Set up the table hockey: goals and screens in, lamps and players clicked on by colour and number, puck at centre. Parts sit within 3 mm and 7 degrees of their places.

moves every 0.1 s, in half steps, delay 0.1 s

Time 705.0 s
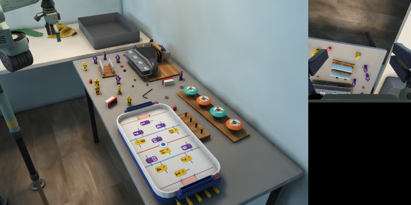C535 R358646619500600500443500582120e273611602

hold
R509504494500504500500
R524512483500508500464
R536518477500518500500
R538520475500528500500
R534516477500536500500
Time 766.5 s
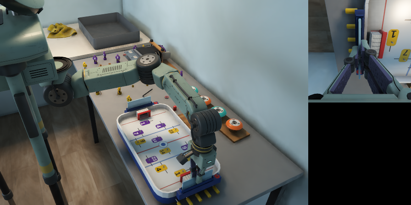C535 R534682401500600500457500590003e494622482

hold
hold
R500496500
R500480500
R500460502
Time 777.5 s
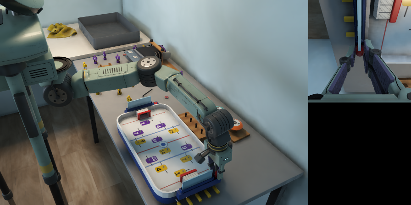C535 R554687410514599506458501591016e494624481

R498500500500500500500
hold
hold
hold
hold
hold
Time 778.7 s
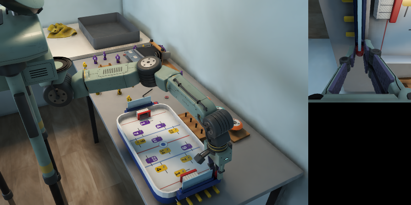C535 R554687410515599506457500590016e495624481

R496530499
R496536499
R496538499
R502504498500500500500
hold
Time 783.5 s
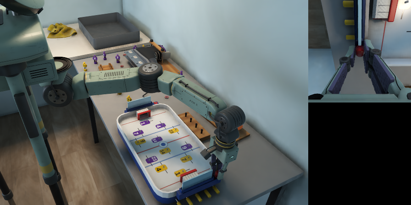C535 R554687410500600500457500590016e495629478

hold
R500502500
R500508500
R500512500
R500518500
R500522500
R500526500
R500532500
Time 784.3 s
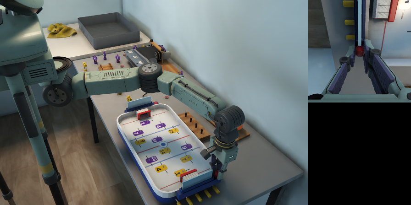C535 R554687410500600500457500590016e495630478

R500536500
R500540500e501510504
R502502500e500498502
hold
R500502500
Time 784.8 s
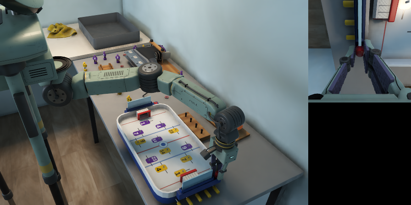C535 R554687410499600500457500591016e495629478

hold
hold
hold
R500500500500500500514
hold
hold
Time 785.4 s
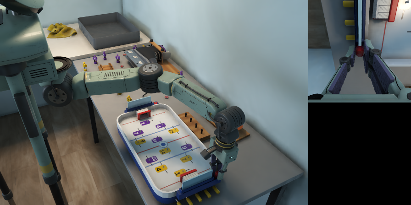C535 R554687410500600500457500591020e495630478

hold
hold
hold
R500490500
R500470500
R498444502
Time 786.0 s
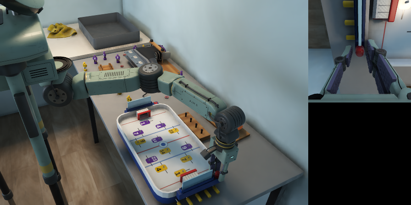C535 R554687410500600500457500591030e495629478

R497420503
R488412516500500500504
R471422539500502500500e488454547
R454448564500504500500e482464586
R441474584500506500500e477480610
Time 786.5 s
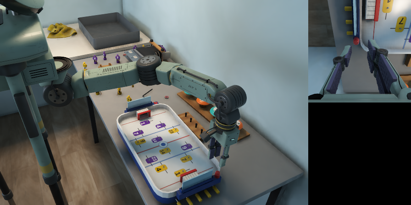C535 R551668413500600500458500591034e494621482

R435494592500506500500e471494617
R432504596502506502500e463500615
R430506598502506502500e458502612
R430508598502506502500e450504608
R430510596500506502500e443506602
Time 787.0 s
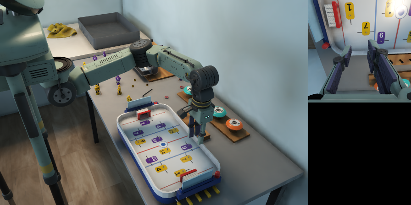C535 R535665436501600500463500593034e485618511

R431510594500508502500e439510595
R430508596500508502500e433512592
R430508598502506502500e426512588
R433508594502506502500e421514583
R433510594500506502500e416518576
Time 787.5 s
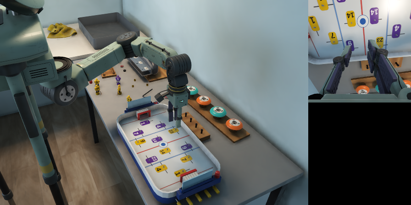C535 R516667464501600500469500595034e465621540

R432508596500506502500e408520574
R430508598500508502500e399516568
R436508589e394492555
R442508582502506502500e396484545
R451504567e418494531
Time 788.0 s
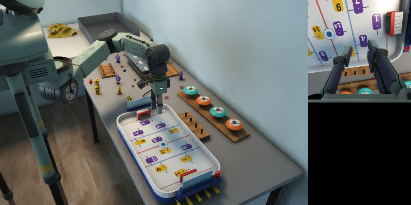C535 R501669485501600500474501597034e444623555

R466502546e444506521
R480504528e467506511
R491502512
hold
hold
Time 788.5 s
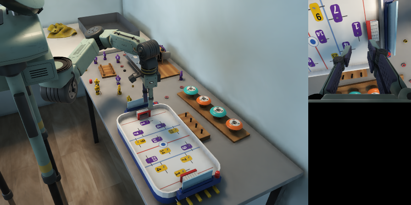C535 R493670496501600500476500597034e430623560

hold
B497504500
B491513500
B484523500
B478531500
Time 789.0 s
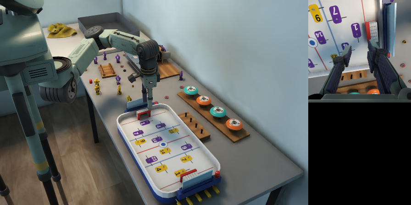C535 R491670497500600501476500597034e428623561

B474535500
B473536500
B475534500
B478530500
B484523500
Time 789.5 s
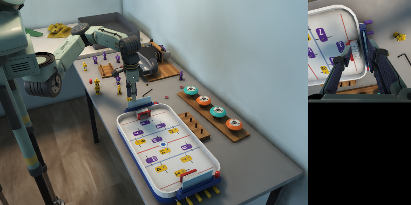C535 R470669508500600500476500597034e406623573

B491513500
hold
hold
hold
hold
